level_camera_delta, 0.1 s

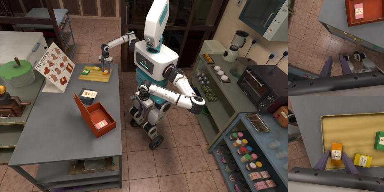R -299 1050 1354, -2 100 -9, -97 0 26, 54. L 68 888 696, 0 100 0, -62 0 78, 30. Base. Camera 1073, 7 71 70, 100 -9 0

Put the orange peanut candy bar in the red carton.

R500503500500500500500 B500500500
